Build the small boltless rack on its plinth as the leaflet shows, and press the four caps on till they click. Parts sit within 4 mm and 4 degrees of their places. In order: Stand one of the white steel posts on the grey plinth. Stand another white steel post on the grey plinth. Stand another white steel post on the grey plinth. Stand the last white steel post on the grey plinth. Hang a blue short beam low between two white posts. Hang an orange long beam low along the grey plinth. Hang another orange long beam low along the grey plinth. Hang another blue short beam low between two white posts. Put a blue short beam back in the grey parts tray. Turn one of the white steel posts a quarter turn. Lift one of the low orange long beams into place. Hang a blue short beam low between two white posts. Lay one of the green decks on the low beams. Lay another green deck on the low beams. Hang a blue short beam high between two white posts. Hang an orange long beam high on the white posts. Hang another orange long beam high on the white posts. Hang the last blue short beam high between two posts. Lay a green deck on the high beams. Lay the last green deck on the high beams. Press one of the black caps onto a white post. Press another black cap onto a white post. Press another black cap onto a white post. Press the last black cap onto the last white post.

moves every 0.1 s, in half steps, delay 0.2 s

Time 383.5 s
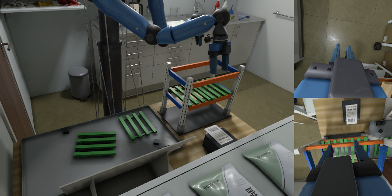C534 R587602461515596478416501445068e510575504 L617641673534592519544502410021e535619623

R418526404508514493500
R409532414510520492500
R401540428511522494500
R397548444511522496500
R391558463513518500500
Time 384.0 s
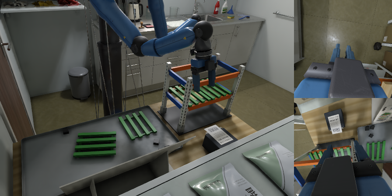C534 R561611434520597484410511458068e492587488 L617641673534592519544503410021e535619623

R390566485511514502500
R393572503510508505500
R395578521507500508500
R400580536506494511500
R406582547507490512500
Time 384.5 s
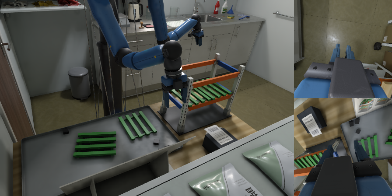C534 R531629431516598492406513469068e473603491 L617641673534592519544503410021e535619623

R409582555507488512500
R412584556505488513500
R414586557505486513500
R421582552505488513500
R433576544503490509500
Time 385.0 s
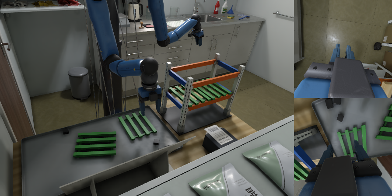C534 R506653445506600498409504459068e456617507 L617641673534592519544503410021e535619623

R452564532503492508500
R473548519
R490530508
R497512503
R500502500
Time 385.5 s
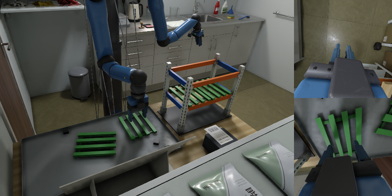C534 R495668453500600500411500454068e448620516 L617641673534592519544502410021e535619623

hold
hold
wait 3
R500512500
R500526500498498501500
R500538500
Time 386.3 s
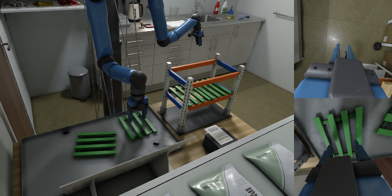C534 R495668453500600500411500454068e448621516 L617641673534592519544503410021e535619623

R500544500
R500536500
R500522500
R500510500
R500506500500500500460
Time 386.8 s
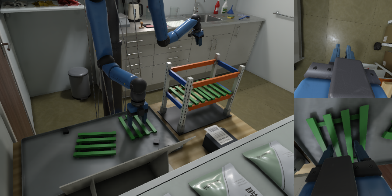C534 R495678453500600500412500453068e447621517 L617641673534592519544503410021e535619623

R500504500500500500460
R500500500500500500460
hold
R498500501500500500490
R498500501500500500490
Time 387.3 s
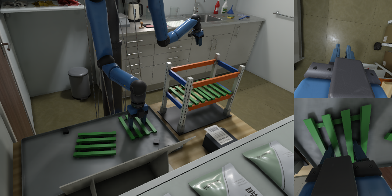C534 R495680453500600500412500453058e447621517 L617641673534592519544503410021e535619623

R500496500500500500490
R500478500
R500456500
R502434499
R506414493499502498500
R521398477493504492500
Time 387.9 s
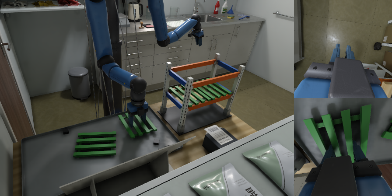C534 R495673453500600499412500453058e447621517 L617641673534592519544503410021e535619623

R537388461487506488500
R546384451482506485500
R551384447479506484500
R554382448478506480500
R555380452477508479500
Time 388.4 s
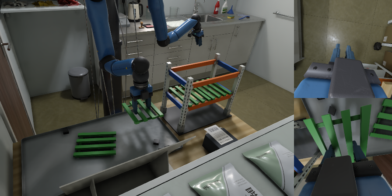C534 R502647445508599490410503457058e453619510 L617641673534592519544503410021e535619623

R555380459479508478500
R559380463481506477500
R569382475484504474500
R578388486488502473500
R591400505497500474500
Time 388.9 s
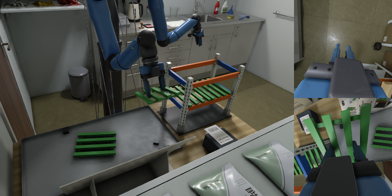C534 R520611432527591468409514461058e466609496 L617641673534592519544503410021e535619623

R604414524505498473500
R611430542511494477500
R612446557515492484500
R612462568514488497500
R608480575510484509500
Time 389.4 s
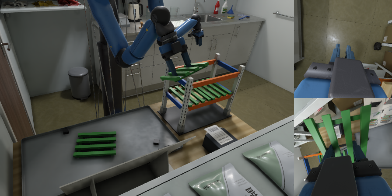C534 R544589436547583469414534461058e479600491 L617641673534592519544503410021e535619623

R602504580506484521500
R593526585504484528500
R585540592508484527500
R577548595511488526500
R565550596512492527500
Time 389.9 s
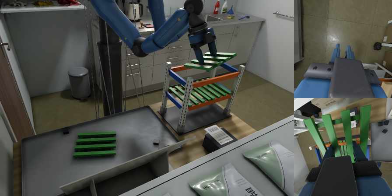C534 R573587456539591483416527453058e498587496 L617641673534592519544503410021e535619623

R550548597511496530500
R536542591512500532500
R525532585511504530500
R513520565508504523500
R505512543505504515500
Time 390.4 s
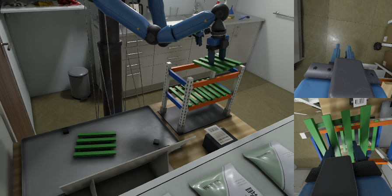C534 R590600482513599496414509450058e512573508 L617641673534592519544503410021e535619623

R499506522
hold
R497498499500500500500
hold
hold
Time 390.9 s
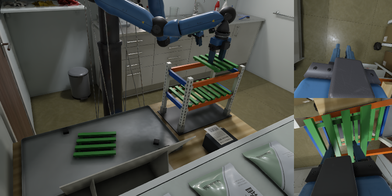C534 R592604493500600500412500452058e517567512 L617641673534592519544503410021e535619623

hold
hold
R500498500
hold
hold
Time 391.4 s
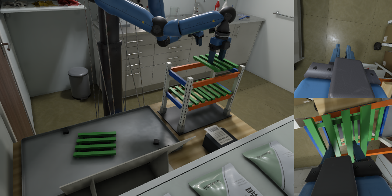C534 R592603493500600500412500453058e517566512 L617641673534592519544503410021e535619623

R509508501
R516518503501502502500
R514524503
R510524503500500500500
R503518501
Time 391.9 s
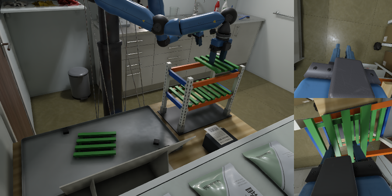C534 R594606493499600500412499453058e519563512 L617641673534592519544503410021e535619623

R500510500
R498508501
R498506501
R500504500
R500502500
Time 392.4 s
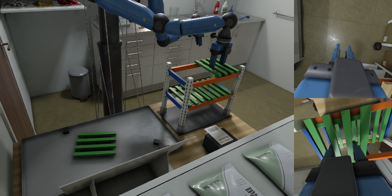C534 R595610494499600500412499453058e518563512 L617641673534592519544503410021e535619623

hold
hold
hold
hold
R500500500
hold
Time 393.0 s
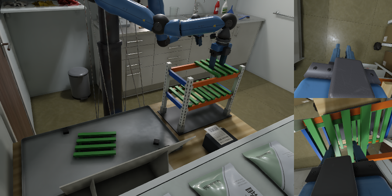C534 R595611494500600500412499453058e518564512 L617641673534592519544503410021e535619623

hold
R500500500501500502510
hold
hold
hold
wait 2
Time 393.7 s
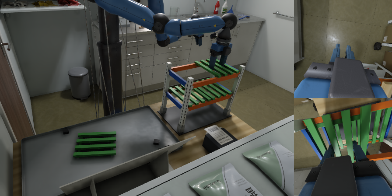C534 R595611494499600500412499453067e519563512 L617641673534592519544503410021e535619623

R498496501
R498480501
R497460497
R495444481496498499500
R491442457489494498500
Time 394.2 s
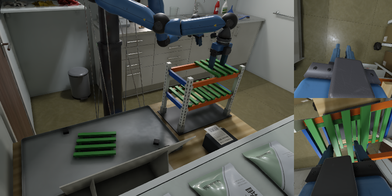C534 R595609494499600500412499453068e519562512 L617641673534592519544503410021e535619623

R476460417480490499500
R462484384474486499500
R450498369473488501500
R442504370472492504500
R432508378474500503500
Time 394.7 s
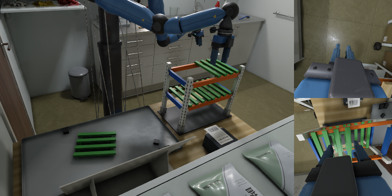C534 R590598477501599486415493447068e517564507 L617641673534592519544502410021e535619623

R421514388478508504500
R409520397480516503500
R404526405484524502500
R397534416487532500500
R390540425489540498500
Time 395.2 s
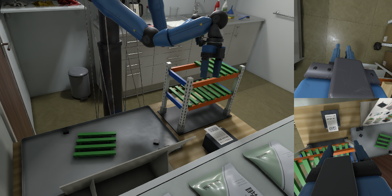C534 R570601444497594465414479453068e506578498 L617641673534592519544503410021e535619623

R385546436489544498500
R385548446490548497500
R384552455490550495500
R380556463490552495500
R379560472490554497500
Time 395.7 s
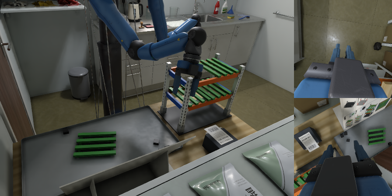C534 R536614424483590459402479495068e487595492 L617641673534592519544503410021e535619623

R379560478491556499500
R377560483491556499500
R376562488491556499500
R378562492490556502500
R380562497490558502500
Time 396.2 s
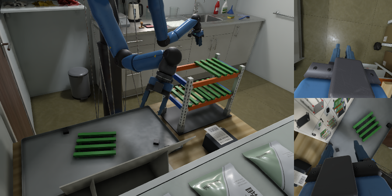C534 R506629417467587464411483541068e474604493 L617641673534592519544503410021e535619623

R379564500490558502500
R379566502488558502500
R382568503486558503500
R386570503484558504500
R401568502484550504500
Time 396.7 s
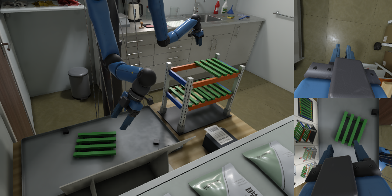C534 R469648417448584481451490587068e457612495 L617641673534592519544502410021e535619623

R422564503488540502500
R450554503492526501500
R477538502496514499500
R494520502
R500504500
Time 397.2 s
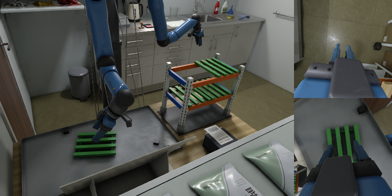C534 R448664418442581493486499599068e451613495 L617641673534592519544502410021e535619623

hold
hold
hold
hold
hold
R499510498498500501500
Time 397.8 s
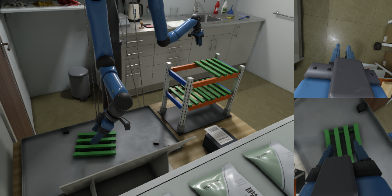C534 R448667418442581494488499599068e451613495 L617641673534592519544503410021e535619623

R499522498
R499534498
R499542498
R500536500
R500522500
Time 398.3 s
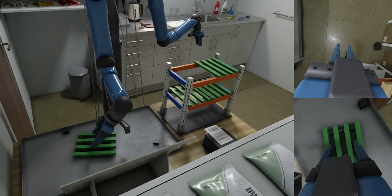C534 R447673417441581493488500599068e451613494 L617641673534592519544503410021e535619623

R500512500
R500506500500500500460
R500502500500500500460
R500500500500500500460
hold
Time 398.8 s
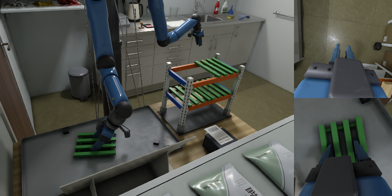C534 R447678417441581493488500599068e452612493 L617641673534592519544503410021e535619623

R500500500500500500460
R500500500500500500490
R500496500500500500490
R500480500500500500490
R500458500
R501436502
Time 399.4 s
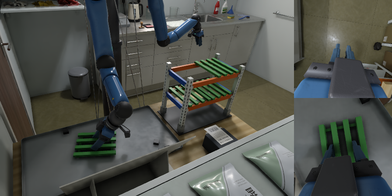C534 R447677417441581493488500599058e452613494 L617641673534592519544503410021e535619623

R506418504500496500500
R529406509499484503500
R552402515497472503500
R572404523495460504500
R585408529492454503500
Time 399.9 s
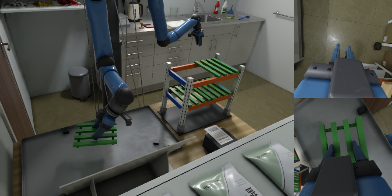C534 R452656418442581487480501598058e452615499 L617641673534592519544503410021e535619623

R592412530492452503500
R595414531492450503500
R596416531492450501500
R599416532492450501500
R600416536492448501500
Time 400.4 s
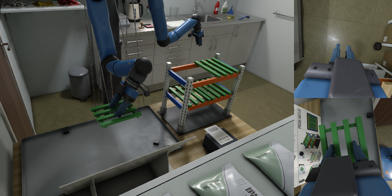C534 R476632426453578457439507579058e457617508 L617641673534592519544503410021e535619623

R601420538492450501500
R602420539491450503500
R602422541491450505500
R604426545494450507500
R606432551495450508500
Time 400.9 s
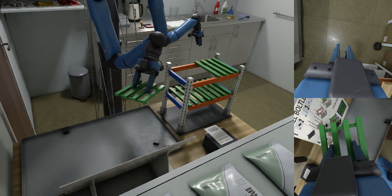C534 R501611435475573436412510546058e464616511 L617641673534592519544503410021e535619623

R609442554496448512500
R610452558499448515500
R613464563502446518500
R614478567504446522500
R610500575509452518500
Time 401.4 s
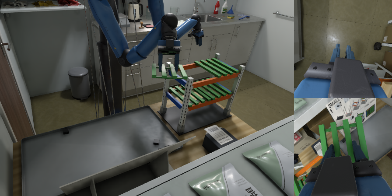C534 R530594449502569428400501499058e478610514 L617641673534592519544503410021e535619623

R604518579512458510500
R585534575518470502500
R565542568519480495500
R543538548516490492500
R524530530512496491500
